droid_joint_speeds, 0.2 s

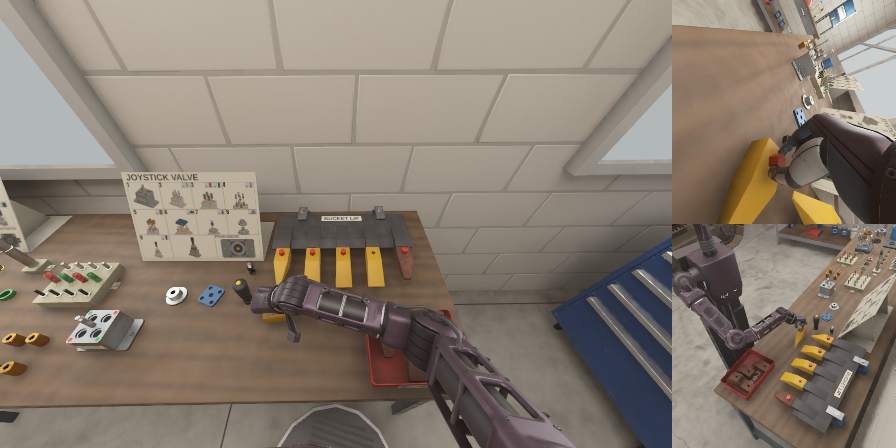R joints 47 -4 -87 87 39 -52 -19, 343 257 52, 33 9 -94, -24 97 0, 7, tips 13 26 105, 13 54 105, 5 37 62, -8 34 55, -18 33 50. Torso joints 787. Base. Camera 129 19 650, 68 17 -71, 25 -97 0

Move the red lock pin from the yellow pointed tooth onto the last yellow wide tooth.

[-0.01, -0.01, -0.01, -0.02, 0.00, 0.02, -0.01, 1.00, -0.001, 0.019, 0.000, 0.000, -0.018, 0.000, 0.000, 0.000, 0.000, 0.000, 0.000, 0.000, 0.000, 0.000, 0.000, 0.000, 0.000, 0.000, 0.00]
